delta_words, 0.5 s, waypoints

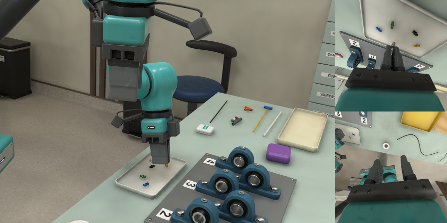R -47 184 540, 0 100 0, -5 0 -100, 45. L 18 462 828, 14 96 -22, 32 17 93, 5. Camera 521, 3 38 93, 100 -7 0

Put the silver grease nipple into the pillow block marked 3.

R right 21 down 61 away 81 tipaway 11 ccw 4 tipleft 1 close 20 L left 6 up 33 away 1 tipnear 10 ccw 41 tipleft 16 close 1
